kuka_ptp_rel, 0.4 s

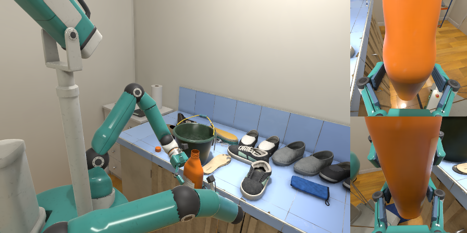R joints -12 73 65 55 80 50, 482 148 84, -48 85 -22, 87 49 0, 60. L joints 24 24 127 77 48 26, 476 156 130, 45 -78 -42, -87 -50 0, 90. Torso joints 558. Camera 296 -619 744, 11 92 -37, 99 -10 5

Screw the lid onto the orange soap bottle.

R: PTP_REL {A1 0.06, A2 0.06, A3 -0.12, A4 -0.02, A5 0.09, A6 0.04}
R: GRIP(49.9)
L: PTP_REL {A1 10.12, A2 -5.20, A3 -0.67, A4 -12.81, A5 4.96, A6 5.46}
